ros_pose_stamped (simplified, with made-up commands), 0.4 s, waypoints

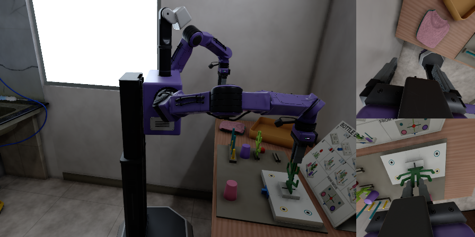R 564 -367 195, 0 0 -100, -20 -98 0, 19. L 428 402 291, 0 0 -100, 0 -100 0, 94. Base. Camera 71 -1102 639, 4 93 -37, 100 -3 3
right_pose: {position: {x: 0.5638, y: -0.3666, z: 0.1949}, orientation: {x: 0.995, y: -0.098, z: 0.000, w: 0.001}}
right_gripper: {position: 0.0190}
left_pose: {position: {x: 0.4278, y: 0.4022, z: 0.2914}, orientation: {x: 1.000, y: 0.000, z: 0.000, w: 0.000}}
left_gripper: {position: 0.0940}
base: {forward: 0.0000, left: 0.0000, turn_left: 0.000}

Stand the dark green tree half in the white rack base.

right_pose: {position: {x: 0.5641, y: -0.3667, z: 0.1833}, orientation: {x: 0.995, y: -0.099, z: -0.001, w: 0.002}}
right_gripper: {position: 0.0112}
left_pose: {position: {x: 0.4278, y: 0.4023, z: 0.2914}, orientation: {x: 1.000, y: 0.000, z: 0.000, w: 0.000}}
